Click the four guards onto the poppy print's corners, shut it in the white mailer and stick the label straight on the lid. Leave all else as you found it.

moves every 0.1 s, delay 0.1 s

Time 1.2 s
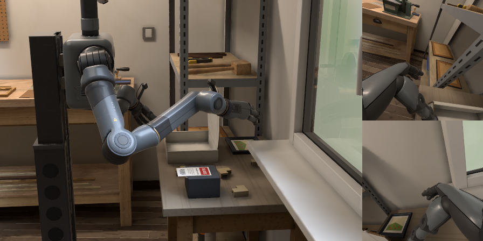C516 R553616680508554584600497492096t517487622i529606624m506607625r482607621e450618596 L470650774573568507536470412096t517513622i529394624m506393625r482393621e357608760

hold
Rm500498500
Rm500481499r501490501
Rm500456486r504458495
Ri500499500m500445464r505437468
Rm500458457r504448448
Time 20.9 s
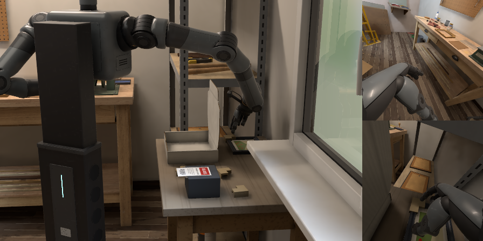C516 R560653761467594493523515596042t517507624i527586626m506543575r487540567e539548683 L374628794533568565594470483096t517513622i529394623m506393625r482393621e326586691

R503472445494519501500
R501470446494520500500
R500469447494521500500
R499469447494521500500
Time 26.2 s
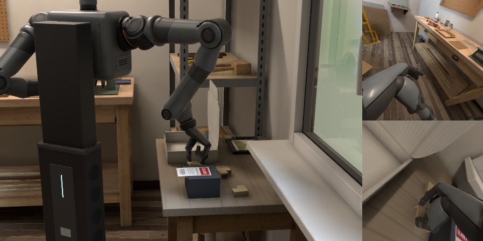C516 R517661677472592472596529503014t516524623i525563625m506545564r487542557e529528652 L374628794533568565594470483096t517513622i529394623m506393625r482393621e326586691

R548471503499481517500
R547464510504480512500
R545460516508479507500
R543461520511479504500
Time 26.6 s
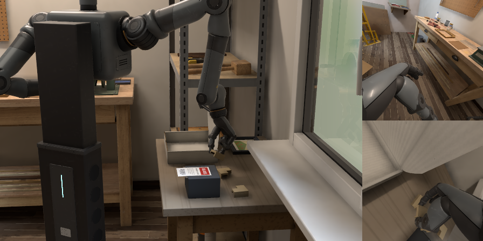C516 R538647679464586463582548531014t516524623i525563625m506545564r487542557e526504671 L374628794533568565594470483096t517513622i529394623m506393625r482393621e326586691

R541465524513480502500
R539473531515480500500
R538482539516480498500
R535493545516482496500
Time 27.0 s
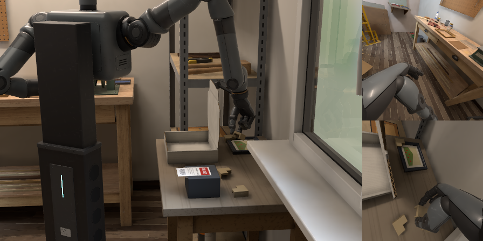C516 R556633691473592471566539564014t516524623i525563625m506545564r487542557e522502661 L374628794533568565594470483096t517513622i529394623m506393625r482393621e326586691

R531502549516483495500
R527509552515485494500
R524513555513486493500
R520516556511487493500
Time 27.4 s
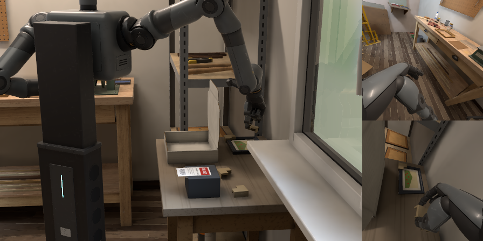C516 R570635712486598488550518585014t516524623i525563625m506545564r487542557e528518657 L374628794533568565594470483096t517513622i529394623m506393625r482393621e326586691

R518518557508489493500t505517496r500501499
R515521557506491493500
R514522557505491494500
R513523556503492494500
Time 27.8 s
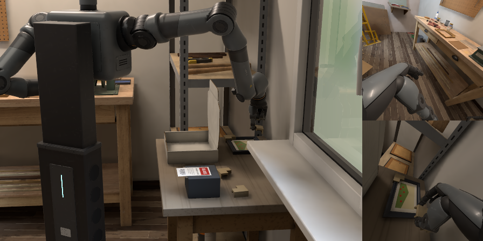C516 R578644737496600498535503594014t517523623i525563625m506545564r486543556e536533668 L374628794533568565594470483096t517513622i529394623m506393625r482393621e326586691

R512522557502493494500
R509524553502494495500
R508522550501494496500
R505518538500496497500
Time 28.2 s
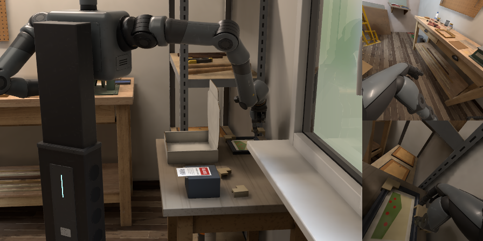C516 R583654761504600501524498597014t517523623i525563625m506545564r486543556e540547687 L374628794533568565594470483096t517513622i529394623m506393625r482393621e326586691

R503511527501498497500
R501507512
R501502503500500499500
hold
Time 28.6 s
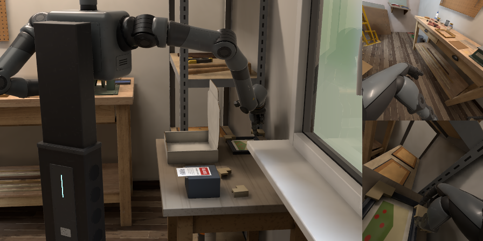C516 R585659771507600501521497598014t517523623i525563625m506545564r486543556e539552694 L374628794533568565594470483096t517513622i529394623m506393625r482393621e326586691

hold
R497502512
R495504524499499500500
R495507528
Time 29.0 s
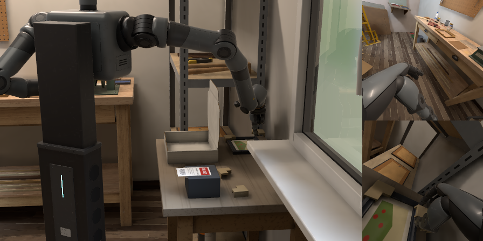C516 R584660774507600501521497598014t517523623i525563625m506545564r486543556e538553699 L374628794533568565594470483096t517513622i529394623m506393625r482393621e326586691

R496510525
R497514514499500500500
R499513503
R498508497
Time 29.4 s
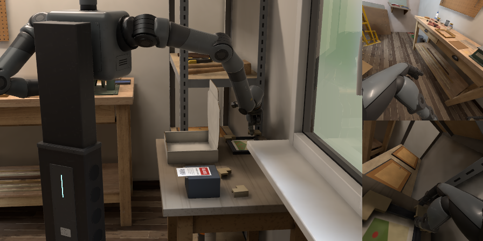C516 R583665783507600499520499598014t517523623i525563625m506545564r486543556e536558707 L374628794533568565594470483096t517513622i529394623m506393625r482393621e326586691

R497503494
R496500495
R496501496
R498502497
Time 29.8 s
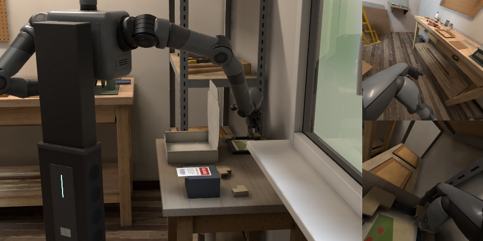C516 R582666781507600500520499598014t517523623i525563625m506545564r486543556e536559704 L374628794533568565594470483096t517513622i529394623m506393625r482393621e326586691

R499503498
R499504499
R500505500t502517496
R500504501
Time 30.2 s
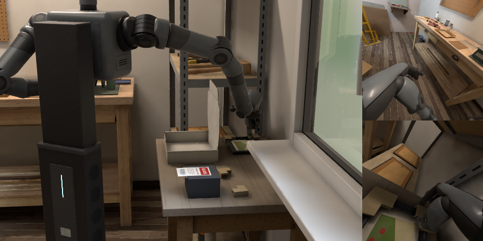C516 R581668780507600500520499598014t517523623i525563625m506545564r486543556e536560704 L374628794533568565594470483096t517513622i529394623m506393625r482393621e326586691

R500503501
R500502500
hold
hold
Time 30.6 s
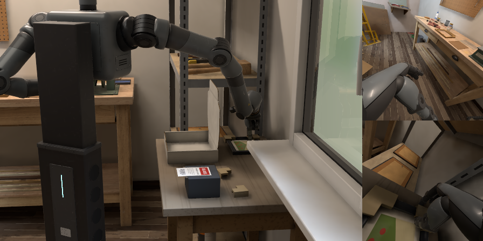C516 R581668780507600500520499598014t517523623i525563625m506545564r486543556e535561704 L374628794533568565594470483096t517513622i529394623m506393625r482393621e326586691

R499501500t502513497i499487496
Rt501504499i500496499
Rt500499500i500501500
R499500500t500499500i500501500
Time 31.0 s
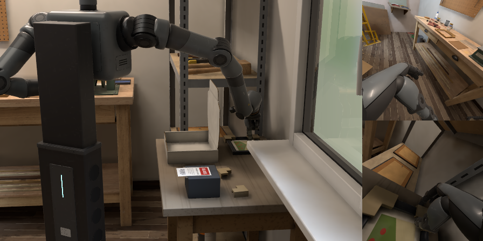C516 R581668780507600500520499598016t516522623i525564625m506545564r486543556e535561704 L374628794533568565594470483096t517513622i529394623m506393625r482393621e326586691

Rt500499500i500502500
Rt500498500i500502500
R500494500t501495500i501507500m500500502r500499502
R501488501t501492500i501509500m500499506r500499505
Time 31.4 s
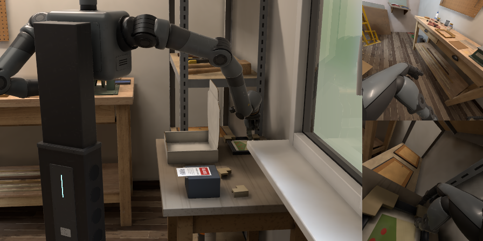C516 R581667780507600500520499598020t516520623i525568625m506545564r486543556e536560704 L374628794533568565594470483096t517513622i529394623m506393625r482393621e326586691

R504486503501501500500t501495500m500500506r500499506
R507488506t500500501m500500506r500499505
R510494510502500500500t500502500m500500506r500499505e497498515
R512499512503499500500r500499504e494505518
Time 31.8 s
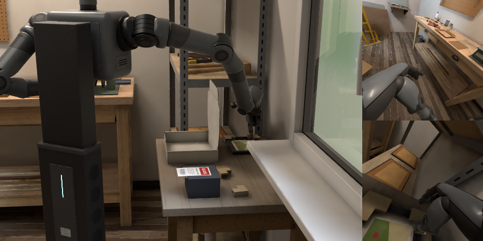C516 R584663783507600501520497598027t517516624i526575625m506544572r487541563e536557706 L374628794533568565594470483096t517513622i529394623m506393625r482393621e326586691

R509503509r500499503e494510514
R505506504e494511508
R502507501r500500501e495510505
R500509499t499502500e496509503
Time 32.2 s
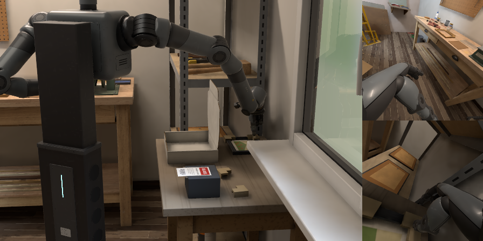C516 R586664785507600503520496598028t518516623i526575625m506544574r487540566e534560711 L374628794533568565594470483096t517513622i529394623m506393625r482393621e326585691

R500509499e498507500
R501509500t499502501e498506499
R501509500501500500500e499507499
Rt499503501
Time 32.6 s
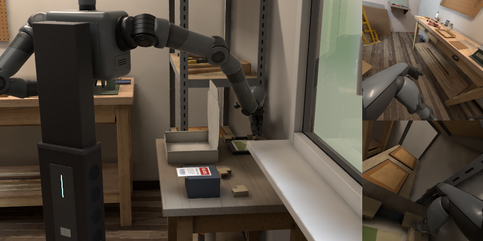C516 R586664786507600503520496598028t517516624i526575625m506544574r487540567e534560711 L373628794533568565594470483096t517513622i529394623m506393625r482393621e326586691

Rt499504500
R501508499t499501500i500503500
R500499498t500494500i501508500
R496488495500499500500t500491500i501508500
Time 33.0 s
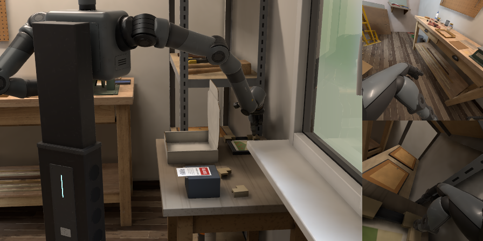C516 R586663785507600502520496598029t516516624i526578625m506544574r487540567e534559710 L374628794533568565594470483096t517513622i529394623m506393625r482393621e326586691

R483478487499497499500
R469473478498496498500
R470465475498501498500t500499500
R479459476498507500500
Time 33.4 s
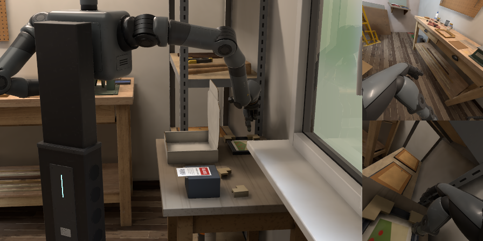C516 R576652777509600500518498598039t516508624i527584625m506544574r487540567e540547692 L374628794533568565594470483096t517513622i529394623m506393625r482393621e326586691

R489458473497508503500
R494458470498506505500
R493460467500501504500
R490464467502497501500
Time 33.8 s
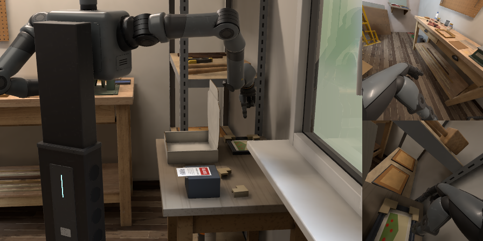C516 R572633765506600498525500597039t516508624i527584625m506544574r487540567e538528678 L374628794533568565594470483096t517513622i529394623m506393625r482393621e326586691

R491472474504496500500
R495481483504496500500
R498492492
R499499499
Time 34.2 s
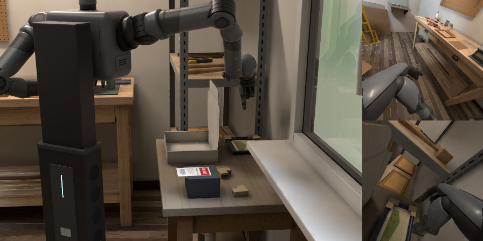C516 R570623757507600504520495598039t516508624i527584625m506544574r487540567e534522668 L374628794533568565594470483096t517513622i529394623m506393625r482393621e326586691

hold
hold
B500500499
B500500491
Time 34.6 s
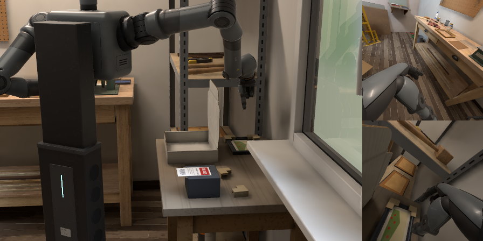C516 R570623757506600503521496598039t516508624i527584625m506544574r487540567e534521668 L374628794533568565594470483096t517513622i529394623m506393625r482393621e326586691

B499500475
R501501499 B499500456
L501500500 B499500443
R501500497 L502499499 B499500436
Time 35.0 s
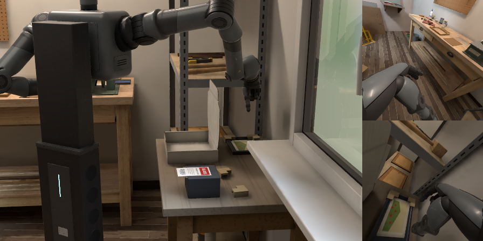C516 R576624738507600502532496595039t516508624i527584625m506544574r487540567e530522653 L385628797540568561591470473096t517513622i529394623m506393625r482393621e326586700

B499500435
B499500439
B499500448
B499500462
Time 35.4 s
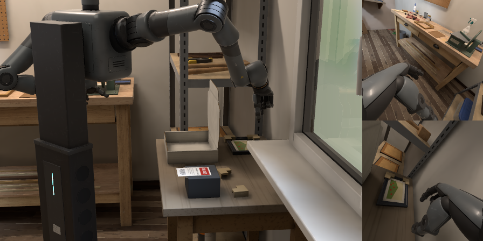C516 R580624706507600501549496587039t516508624i527584625m506544574r487540567e520521631 L405628799551568553585470456096t517513622i529394623m506393625r482393621e328586714

B499500479
R500500502 L499500501
L498501501
R500500502
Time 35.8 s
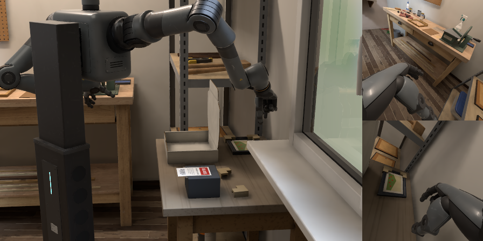C516 R581624699507600501552496585039t516508624i527584625m506544574r487540567e517522627 L408628799553568551583470453096t517513622i529394623m506393625r482393621e329586717

hold
hold
hold
hold
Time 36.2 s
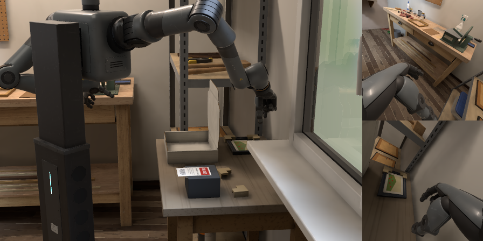C516 R581624700507600501552496586039t516508624i527584625m506544574r487540567e518522627 L408628799553568551583470453096t517513622i529394623m506393625r482393621e329586717

hold
R501512499500502502500t500498500i500502500
R501525498500504504500
R499536496499507506500
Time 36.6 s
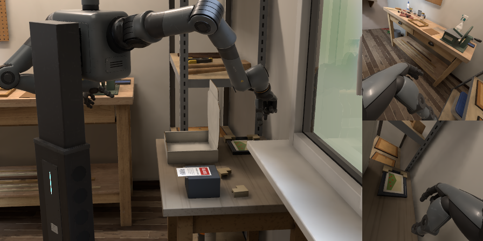C516 R581629699504600501554497584041t516507624i527585625m506544574r487540567e520524629 L408628799553568551583470453096t517513622i529394623m506393625r482393621e329586717

R496542493499509507500
R488540490499510507500
R480532487500510506500
R476528485500510506500
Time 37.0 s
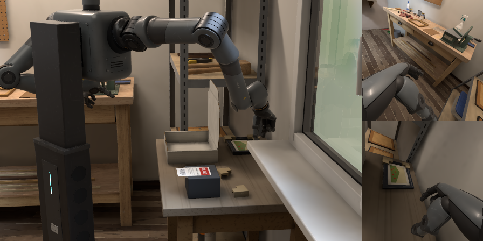C516 R575646695493600500566505575042t516507624i527586625m506544574r487540567e520536627 L408628799553568551583470453096t517513622i529394623m506393625r482393621e329586717

R472525484499511505500
R470521484499512504500
R468518483500513504500
R465515482500515503500
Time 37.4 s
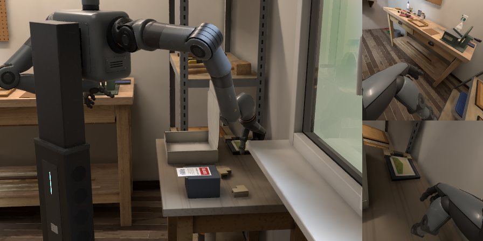C516 R562655688486599501578510562042t516507624i527586625m506544574r487540567e515542620 L408628799553568551583470453096t517513622i529394623m506393625r482393621e329586717

R459511481500518501500
R457507480501521500500
R459503475502524498500e479497480
R463500470503525496500e480493482
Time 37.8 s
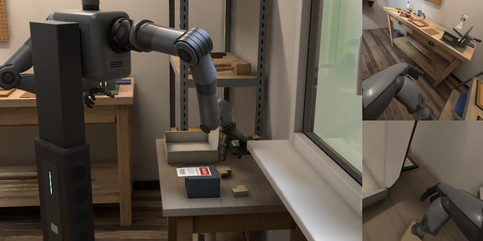C516 R544658680488599506593509535042t516507624i527586625m506544574r487540567e505543611 L408628799553568551583470453096t517513622i529394623m506393625r482393621e329586717

R475498465504525493500e477495481
R488497461504523492500e477497482
R498498466504516493500e482497487
R503499476503510494500e487499491
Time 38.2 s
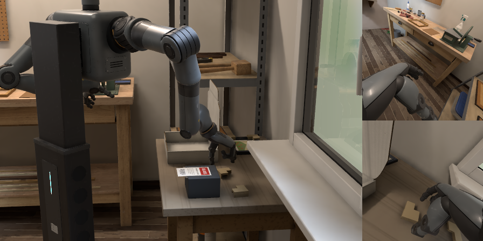C516 R538657665502599515600497504042t516507624i527586625m506544574r487540567e496541604 L408628799553568551583470453096t517513622i529394623m506393625r482393621e329586717

R503500487501505497500e494500496
hold
hold
hold
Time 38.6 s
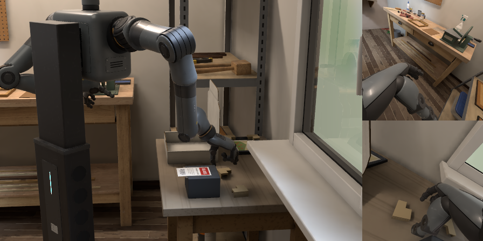C516 R539657662506599515600494499042t516507624i527586625m506544574r487540567e495541603 L408628799553568551583470453096t517513622i529394623m506393625r482393621e329586717

R499507505i500498500
R499515511t500506500i499492500
R500520513t500509500i499489500
R499521511i499489500
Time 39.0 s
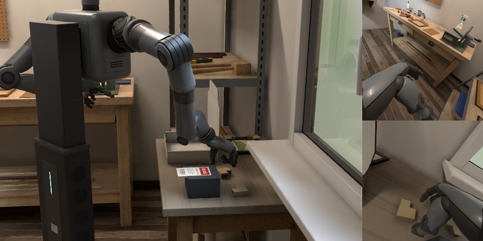C516 R539661665506599515600494499037t516509624i527581625m506544574r487540567e493546603 L408628799553568551583470453096t517513622i529394623m506393625r482393621e329586717

R499518507t500507500i499488500
R499514503t501507500i499487500
R499508500t501508499i499486499
Rt500510499i499493499
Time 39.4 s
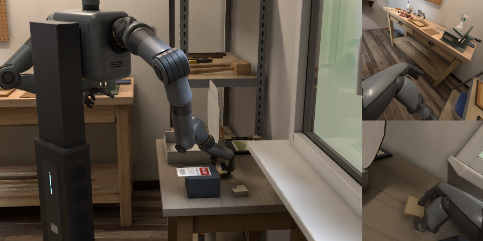C516 R539669667506599515600494499018t517520624i525564625m506544574r487540567e490558603 L408628799553568551583470453096t517513622i529394623m506393625r482393621e329586717

R500500500t500502499i500498499
Rt500506499i499492498m500500499r500500499
Rt502511498i499485495m500500497r500500497
Rt502517496i498482493
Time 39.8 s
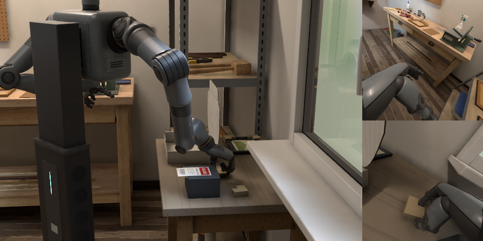C516 R539669667506599515600494499016t516521624i525562625m506544574r487540566e490558603 L408628799553568551583470453096t517513622i529394623m506393625r482393621e329586717

Rm500500497r500500497
Rt503519496i499483494m500500497r500500497
Rm500500497r500500497
Rm500500497r500500497
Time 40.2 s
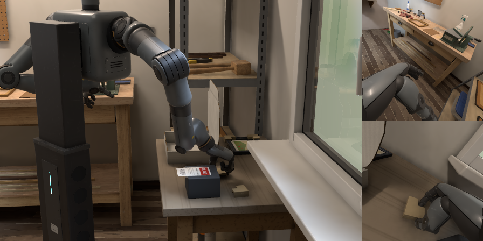C516 R539669667506599515600494499015t515521623i525561625m506544569r487541561e490558603 L408628799553568551583470453096t517513622i529394623m506393625r482393621e329586717

hold
Rm500500497r500501497
R500498501
R501490504500498501500e509488502
R503481510500495502500t505518496m500501498r500501498e515479504
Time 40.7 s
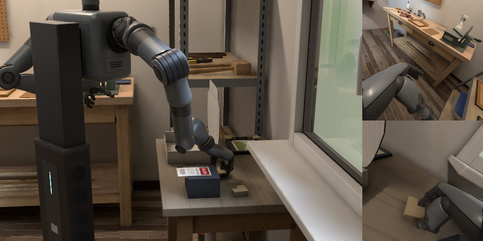C516 R539668668506599515600494500015t515521623i525561625m506544566r487541558e492556603 L408628799553568551583470453096t517513622i529394623m506393625r482393621e329586717

R510481524499489503500e519482508
R518485536499482504500e525489515
R531486536498478503500e528487518
R544484529497477501500
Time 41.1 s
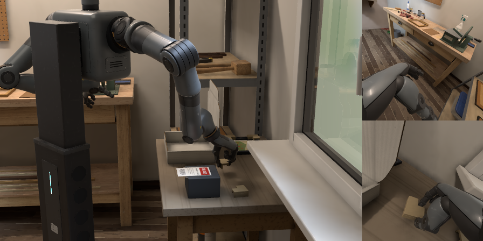C516 R544660679498599514598499520015t516521623i525561625m506545564r486542556e502549609 L408628799553568551583470453096t517513622i529394623m506393625r482393621e329586717

R550485526499476500500
R549487527501476499500
R542491532503476499500
R535495538505475500500
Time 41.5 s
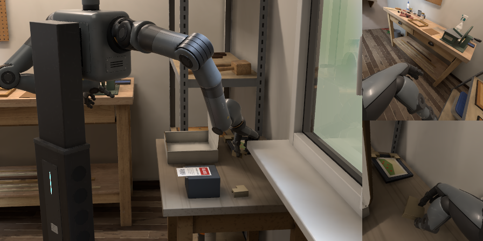C516 R565655691494599512584499554015t516521623i525561625m506545564r486542556e512549618 L408628799553568551583470453096t517513622i529394623m506393625r482393621e329586717

R530497543507475500500
R526498546508475500500
R519502550506475500500e520526542
R514504553503475498500e518527549
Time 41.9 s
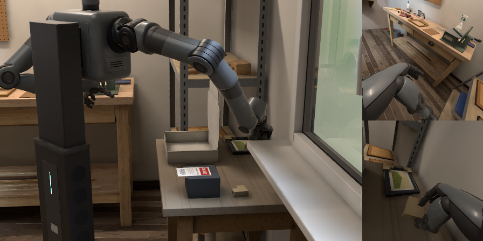C516 R578654710487598518558493581015t516521623i525561625m506545564r486542556e522558634 L408628799553568551583470453096t517513622i529394623m506393625r482393621e329586717

R506507552499476498500e516521553 L499500500
R500507549496479497500e512515552
R497507537495485497500
R497505523495491498500 L500500500
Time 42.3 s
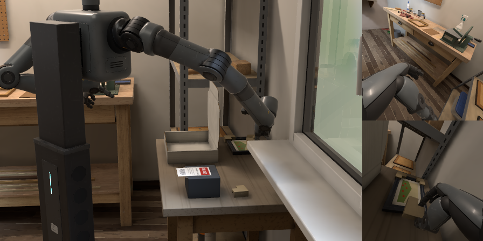C516 R580658731485598510526494596015t516521623i525561625m506545564r486542556e528566656 L408628799553568551583470453096t517513622i529394623m506393625r482393621e329585717

R498502510497496499500
hold
R500500499
hold
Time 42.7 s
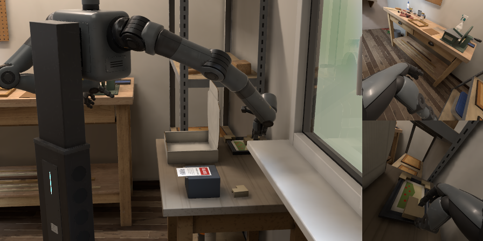C516 R579659735486599506521497598015t516521623i525561625m506545564r486542556e529566659 L408628799553568551583470453096t517513622i529394623m506393625r482393621e329585717

R498500500
R490501498500499500500
R481502495
R472503493501498500500
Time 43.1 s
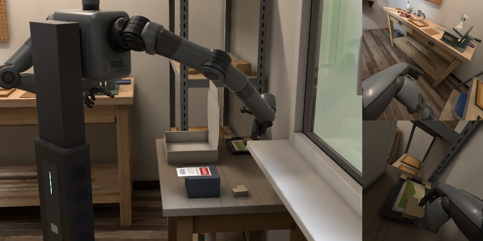C516 R576659735486599506520497598015t516521623i525561625m506545564r486542556e528565656 L408628799553568551583470453096t517513622i529394623m506393625r482393621e329585717

R468504493501498500500
R474508495
R483512497500499500500
R492514499
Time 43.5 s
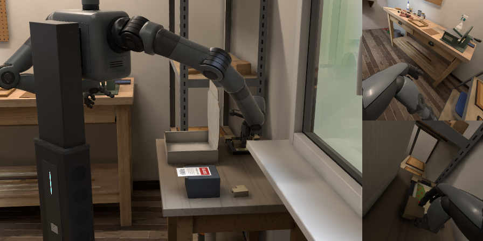C516 R564662732486599506518496598015t516521623i525561625m506545564r486542556e527564649 L408628799553568551583470453096t517513622i529394623m506393625r482393621e329585717

R498512501
R502508503
R504502505
R504499505
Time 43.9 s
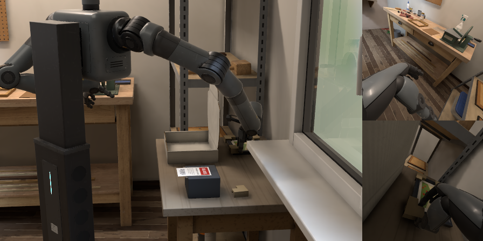C516 R564666733486599506517496598015t516521623i525561625m506545564r486542556e526567652 L408628799553568551583470453096t517513622i529394623m506393625r482393621e329585717

R504500503
R503502502
R501503501
R500504501
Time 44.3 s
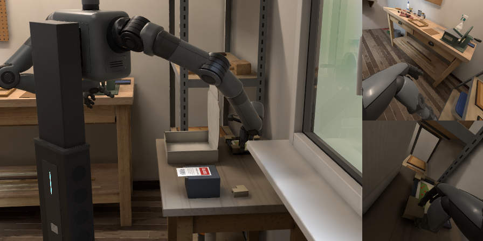C516 R565667734486599506517497598015t516521623i525561625m506545564r486542556e526568653 L408628799553568551583470453096t517513622i529394623m506393625r482393621e329585717

R500505500
R500504500
R500503500
hold
